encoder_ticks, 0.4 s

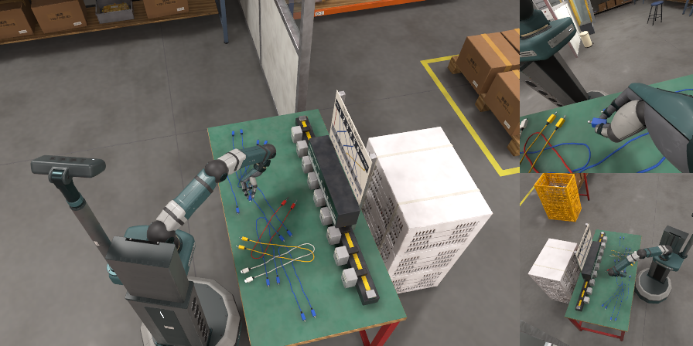R joints 34 65 57 103 -98, 431 -295 108, -75 -21 -63, 3 94 -35, 2, tips 15 34 124, 17 56 126, 7 45 63. Torso joints 628. Base. Camera -738 -568 1874, 59 11 -80, 16 -99 -2
2438,2787,2693,3223,931,2,15,34,124,17,56,126,7,45,63,628,0,0,2048

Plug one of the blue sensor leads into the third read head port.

2468,2772,2677,3154,1248,0,18,50,119,18,39,120,7,45,62,628,0,0,2048
